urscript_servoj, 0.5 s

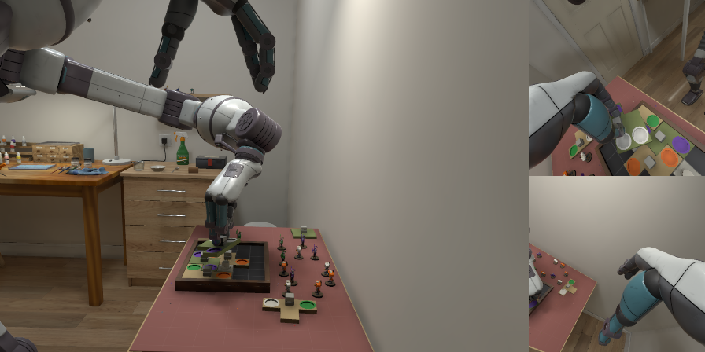R joints 83 43 -27 123 54 -114 45, 653 -234 1214, 0 0 -100, 100 0 0, 119, tips 21 -14 152, 30 130 154, 6 130 155. L joints 95 34 -83 93 106 -70 -57, 646 5 896, -7 6 -100, 34 94 4, 4, tips 21 -39 153, 24 -74 155, 9 -54 87. Torso joints 474. Base. Camera 726 -764 1181, 1 98 -19, 100 -1 3
servoj([1.4439, 0.7555, -0.4677, 2.1480, 0.9411, -1.9915, 0.7934]) # right
rq_move(0) # right
set_thumb([0.021, -0.014, 0.152]) # right
set_index([0.030, 0.130, 0.154]) # right
set_middle([0.006, 0.130, 0.155]) # right
servoj([1.6646, 0.5909, -1.4538, 1.6163, 1.8554, -1.2216, -0.9878]) # left
rq_move(245) # left
set_thumb([0.021, -0.039, 0.153]) # left
set_index([0.024, -0.074, 0.155]) # left
set_middle([0.009, -0.054, 0.087]) # left
set_torso([0.474])
set_base([0.000, 0.000, 0.0000])

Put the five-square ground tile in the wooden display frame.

servoj([1.4471, 0.7549, -0.4684, 2.1483, 0.9412, -1.9940, 0.7937]) # right
servoj([1.6675, 0.7919, -1.4847, 1.7861, 1.6201, -0.9340, -0.3273]) # left
rq_move(255) # left
set_thumb([0.021, -0.042, 0.152]) # left
set_index([0.024, -0.071, 0.154]) # left
set_middle([0.008, -0.054, 0.087]) # left
